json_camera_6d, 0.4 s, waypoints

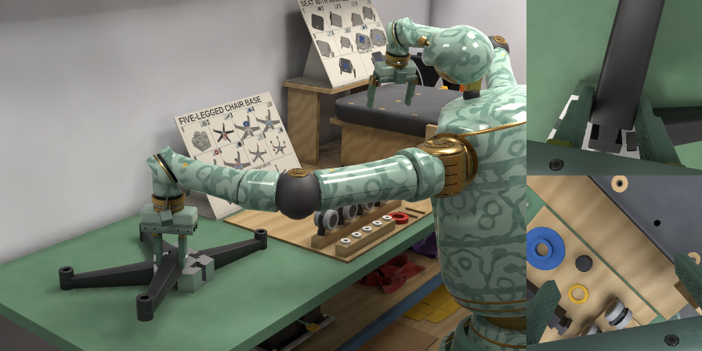R 365 -212 2125, -7 85 52, 95 -9 29, 110. L -196 183 1561, 0 95 32, -99 -5 16, 39. Base. Camera 758, 0 -95 -32
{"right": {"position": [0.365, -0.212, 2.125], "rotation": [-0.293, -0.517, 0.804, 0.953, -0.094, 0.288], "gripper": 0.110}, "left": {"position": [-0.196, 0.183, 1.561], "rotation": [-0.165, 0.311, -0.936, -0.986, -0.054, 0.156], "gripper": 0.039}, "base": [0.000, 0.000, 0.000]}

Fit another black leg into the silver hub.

{"right": {"position": [0.365, -0.212, 2.125], "rotation": [-0.293, -0.517, 0.804, 0.953, -0.093, 0.288], "gripper": 0.110}, "left": {"position": [-0.196, 0.190, 1.564], "rotation": [-0.165, 0.307, -0.937, -0.986, -0.054, 0.156], "gripper": 0.000}, "base": [0.000, 0.000, 0.000]}
